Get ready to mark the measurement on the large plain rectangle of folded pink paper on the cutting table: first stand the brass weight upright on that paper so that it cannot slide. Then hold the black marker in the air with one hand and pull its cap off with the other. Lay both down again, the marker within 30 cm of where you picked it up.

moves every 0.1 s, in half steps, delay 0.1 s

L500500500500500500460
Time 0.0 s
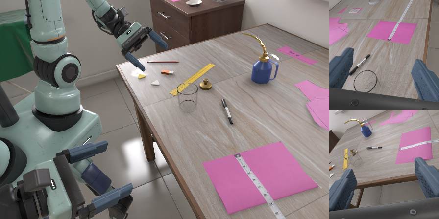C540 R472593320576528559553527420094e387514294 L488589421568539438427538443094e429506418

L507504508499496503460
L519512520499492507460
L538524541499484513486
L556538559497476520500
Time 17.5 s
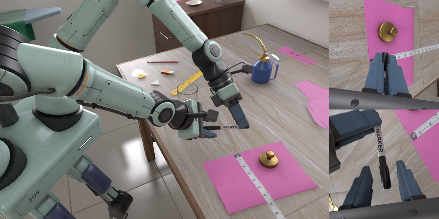C540 R528625374561570538497550414040e440537324 L550626374541578453499449414009e473530417

R500500500500498500460
hold
hold
hold
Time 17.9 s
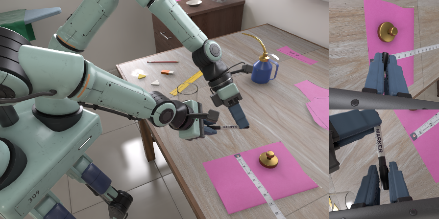C540 R528625374561569539498550414014e440538324 L551626374541578453499449414009e473530417

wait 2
R491500499 L508500499
R482500498 L517500500
R470500501 L529500502
R468498500 L532502500
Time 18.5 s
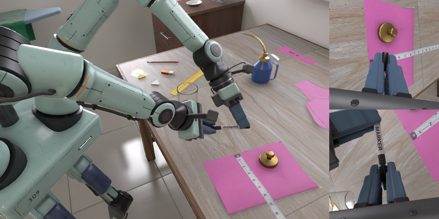C540 R527626374561569539498550413014e440537324 L552626374541578453499449414009e473530417

R466500501e481474523 L534502499
R468498500 L534500499
R477500501 L523500499
R487500501
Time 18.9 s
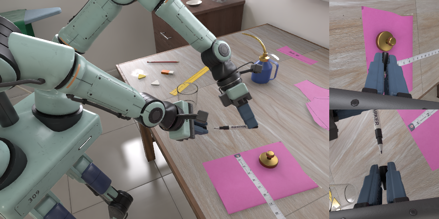C540 R521625374561569539498550414014e437533327 L557626374541578453499449414009e476533414

hold
hold
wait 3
L499500503
hold
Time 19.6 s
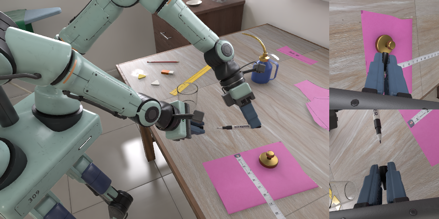C540 R519625374561569539498550414014e436532328 L559626374541578453499449414009e477534414

hold
hold
R499508498495498498500 L496506510506502500500
R497518497487494499500 L488514524514504499500
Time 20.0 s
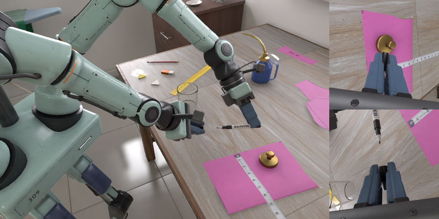C540 R519625374561569539498550413014e436532328 L559626374541578453499449414009e477534414

R496534495475490497500 L479526545527506498500
R497544493466486496500 L472536559537508496500
R500550496461484494500 L468542566543510496500
R505550496460484492500 L467546569543510496500
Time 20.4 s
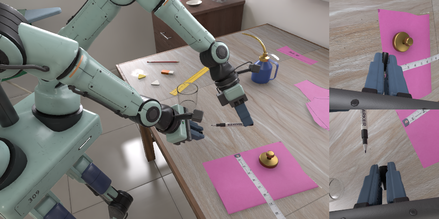C540 R519631373560574532505537407014e437532335 L555631382541584465495464407009e475532412

R510550498458484493500 L469548568543510496500
R512548497458484493500 L470554566543510496500
R510548498463484493500 L476556553537508496500
R508544499468486496500 L481556540529506497500
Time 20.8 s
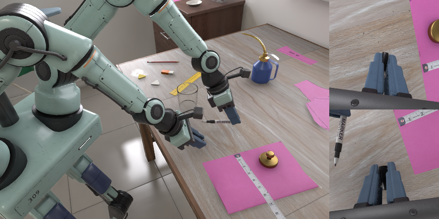C540 R520640373560578519515512402014e437537350 L550639394542589485488489401009e474531408

R506538500480492497500 L488546524517504500500
R504528500 L493536514
R502518499497500499500 L498520505
hold
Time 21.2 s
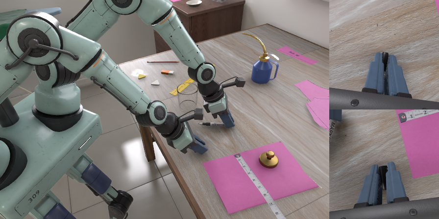C540 R521647372560579512520500402014e438542361 L548647398543590493485500401009e477534404

hold
L499500498
hold
R500500500500500500527 L500500500499500498531
hold
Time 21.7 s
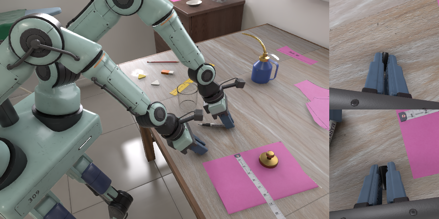C540 R521647372560579513520500402014e438543362 L548648398543590493485500401009e477535404

L500500500
hold
R500498500 L500496500
R497480499 L500478500
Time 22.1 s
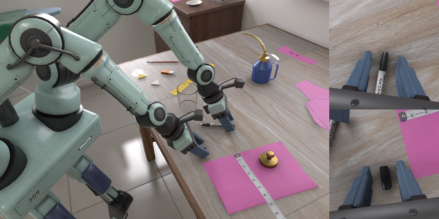C540 R521647373560579513520500402041e438543362 L548648398543590493485500401040e477535405

R493456499 L496454501
R483422496 L487420501
R472402494 L479398502
R467406492 L475402503
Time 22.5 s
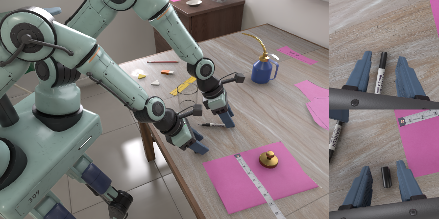C540 R520641372561579513520500402041e436538359 L547641398543590493485500401040e474531404

R469428493 L477424503
R481462497 L486458503
R493484499
hold
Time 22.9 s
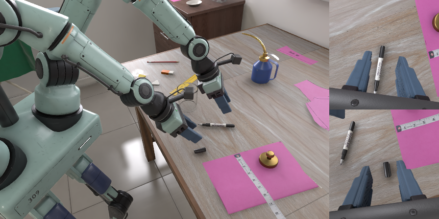C540 R515627371561579513520500402041e428527353 L543626399544590493485499401040e464522402

hold
hold
hold
hold
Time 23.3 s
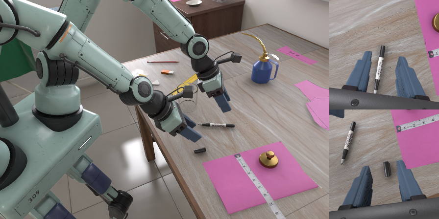C540 R515626371560579513520500402041e428527352 L543626399543590493485499401040e464521402

hold
hold
hold
hold
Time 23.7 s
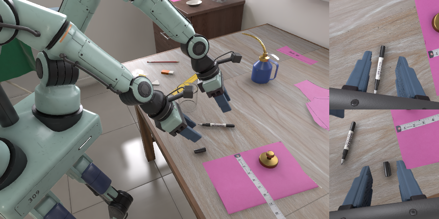C540 R515626371560579513520500402041e428527352 L543626399543590493485499401040e464521402

done
